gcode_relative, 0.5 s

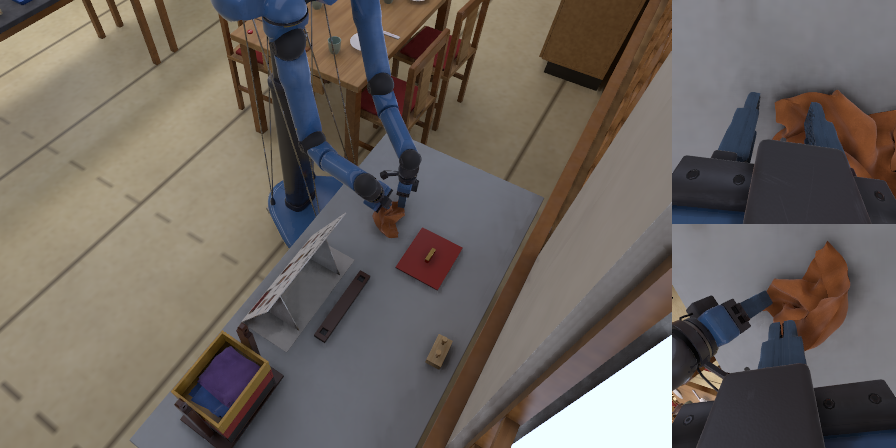R 509 -258 158, 14 49 -86, -10 -86 -50, 2. L 511 -113 32, 1 -1 -100, 27 -96 2, 47. Base. Camera 957 -1233 1531, -33 48 -82, 83 56 0

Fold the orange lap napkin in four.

T1 G91 G1 X-0.3 Y-7.6 Z-8.0 A0.0 B0.0 C0.0 S0.0
T2 G91 G1 X0.2 Y-0.3 Z-16.6 A-0.4 B0.3 C0.0 S46.8
